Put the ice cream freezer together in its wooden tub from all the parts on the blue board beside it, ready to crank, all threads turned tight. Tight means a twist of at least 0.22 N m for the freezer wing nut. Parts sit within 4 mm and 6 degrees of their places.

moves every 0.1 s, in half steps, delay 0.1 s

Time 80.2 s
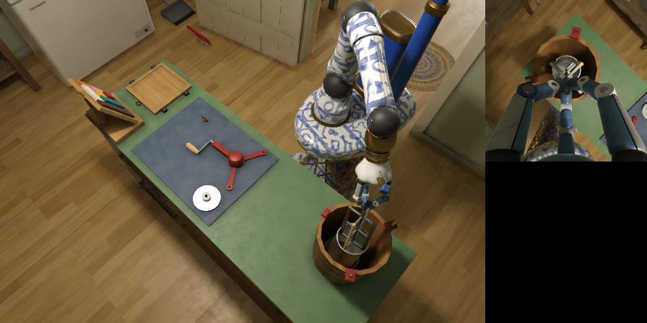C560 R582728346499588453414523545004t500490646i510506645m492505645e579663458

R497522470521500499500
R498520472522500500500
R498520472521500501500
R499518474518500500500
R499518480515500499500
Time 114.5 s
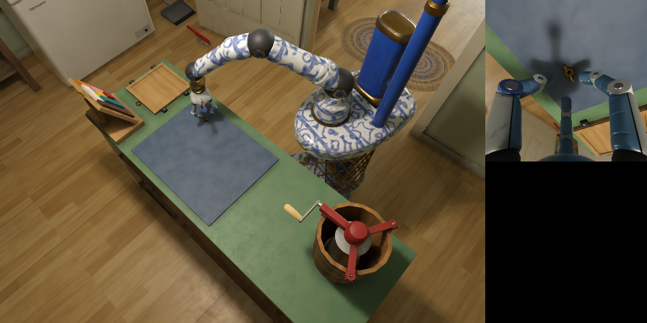C560 R448811497501600499403501525043t500470647i526515647m474515646e512700479

hold
hold
hold
R499502498t500502499i498499499m501499499
R499508498t500506498i494496498m506497498
R499512498502502499500t500501500i499499500m501499500
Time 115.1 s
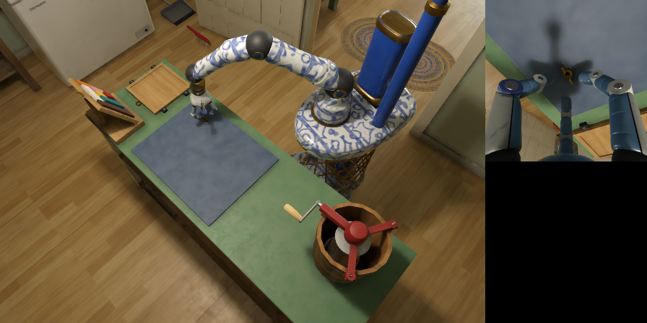C560 R448814497500600500403500525043t500471647i526515647m475515646e511703480

R497512499t500503499i496498499m504498499
R497510499t500499501i501501501m499500501
R497510499t500502500i497499500m502499500
R499510498501502502500t500499501i501501501m499501501
R500512500
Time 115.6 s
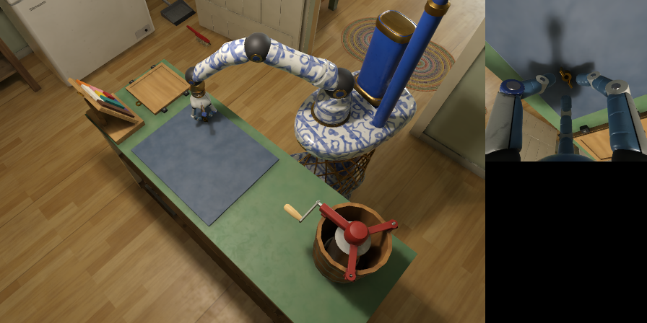C560 R447817497500600500404500526036t500474646i522513646m478513646e510705479

R500512500500502500500
R500510500
R500510500
R500512500
R500512500
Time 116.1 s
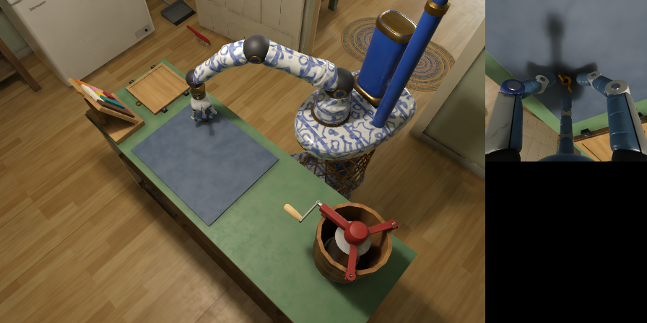C560 R447820497500600501404500528037t500473647i523513647m477514646e509707479

R500512500
R502510499
R500510500
R500508500
R500506500
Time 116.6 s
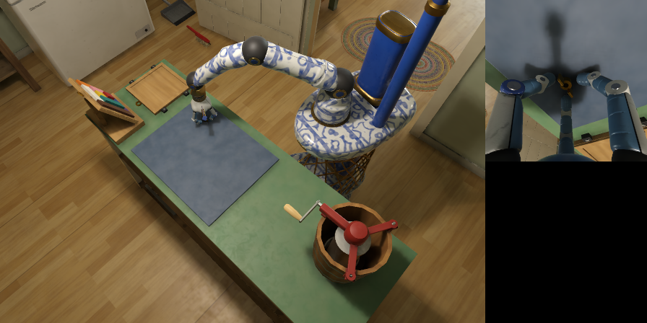C560 R447823497500600501404500528037t500473647i523513647m477514646e508709479

R500504500
R500506500
R500506500
R500500500
hold
Ri501500500
hold
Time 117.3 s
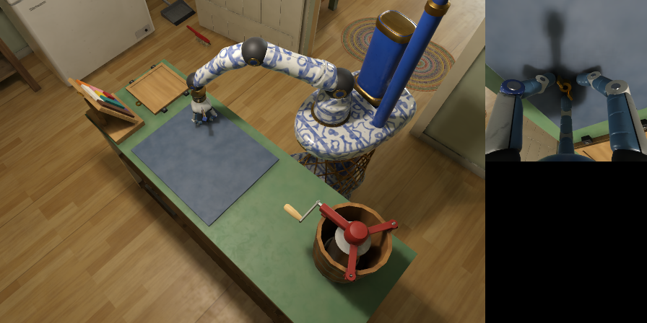C560 R447824497500600501404500528037t500473647i523513646m477514646e507709480

hold
Ri502501501
Rt500502500i500500501m501499500
R503500501t500505500i497498500m504498500
Rt500505500i496498500
Rt500505500i496497500m504498500
R500500500t500505500i496498500m504497500
Rt500505500i496498500
Rt500505500i496498500m504497500
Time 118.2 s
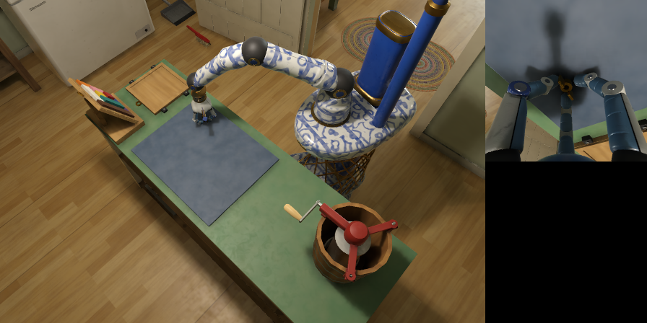C560 R447824497500600501404500528024t500481647i518511647m483510646e508709480

Rt500505500i496498500m504498500
Rt500505500i496498500m504498500
Rt500505500i496497500m504498500
Rt500500499i500499500m504497500
Rt500503498i496498498m503498498
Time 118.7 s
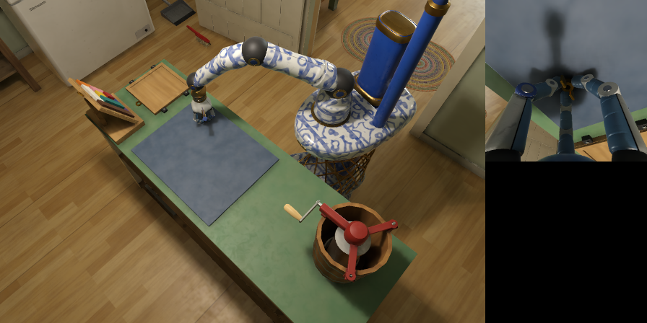C560 R447824497500600501404500528015t500487648i515509647m486508647e508709480

Rt500507497i492495496m507496496
R500500500t500510496i488493494m510495494
Ri488493494m511494494
hold
hold
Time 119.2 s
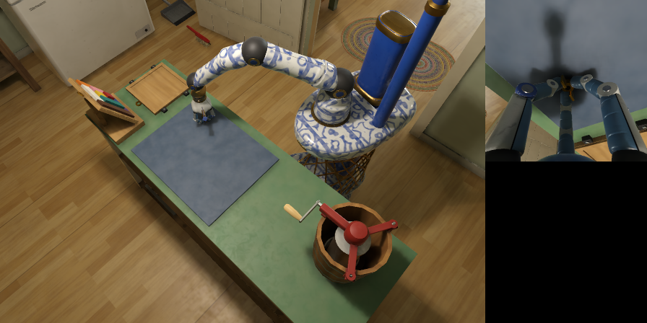C560 R447824497500600501404500528012t500488647i514508647m487507646e508709480

R500482500
R503464496
R515452486
R531450472500498500500
R546444458500490504500
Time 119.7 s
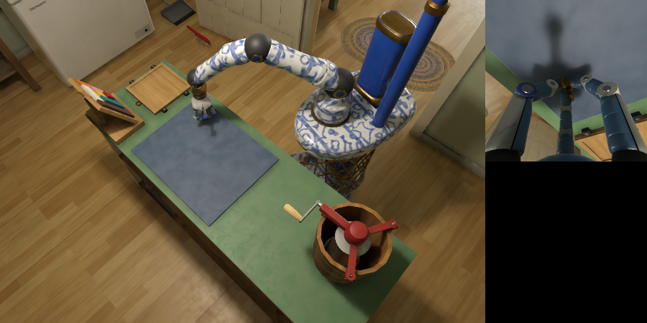C560 R449817495500600501404499528012t500488647i514508646m487507646e510704478

R561438446500480509500
R569436440502474513500
R572436437502472513500
R574438436502470513500
R575440435502468513500
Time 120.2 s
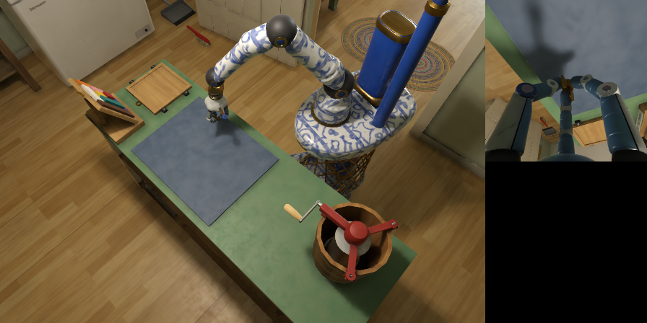C560 R465800480489599501401489508012t500488647i514508646m487507646e527683472

R575442433502468513500
R575444433502466513500
R575446433501464511500
R576446432501464511500
R576448432501464511500
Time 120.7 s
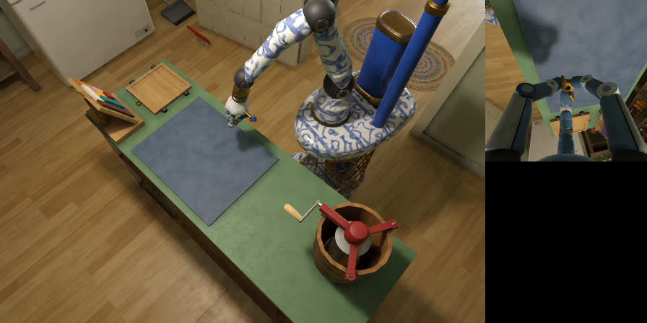C560 R485786463476597497405476478012t500488647i514508646m487507646e553667469

R576448432502464508500
R575450433503462505500
R574450431501462502500
R574452431500460500500
R574454431502460499500
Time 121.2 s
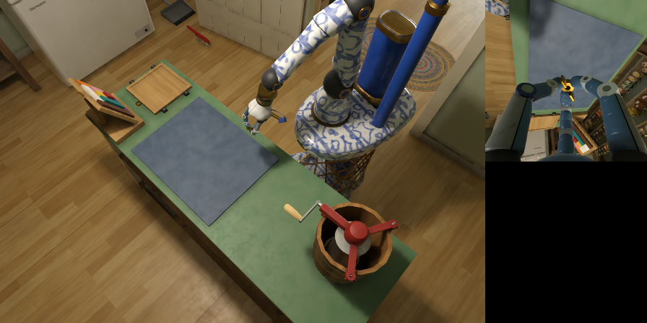C560 R505772444472595490420471448012t500488647i514508646m487507646e580662473

R574454431502460499500
R574456431499460498500
R574456431499460498500
R574458431499460498500
R573460430499460498500
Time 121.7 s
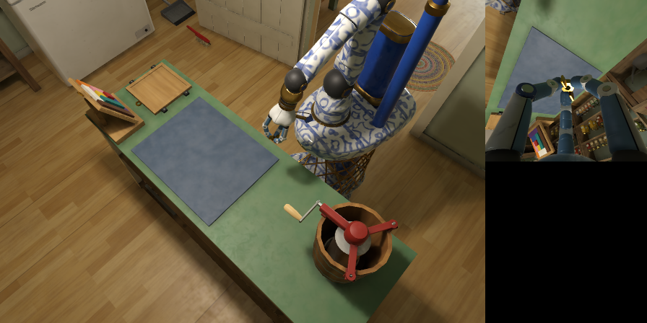C560 R524761426476595482444471423012t500488647i514508646m487507646e597663480

R573462430498460496500
R575460429498460496500
R577462430499460498500
R576464428499460498500
R577466425501460497500
